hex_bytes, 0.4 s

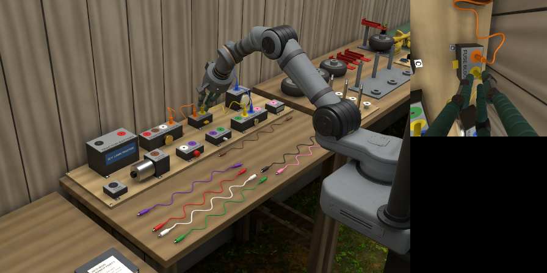R 5 849 1716, -28 85 44, -96 -28 -7, 21. Base. Camera 937, 0 50 87, 100 -1 0

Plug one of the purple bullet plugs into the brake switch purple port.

86E7CC4E883D82F787D63800800800
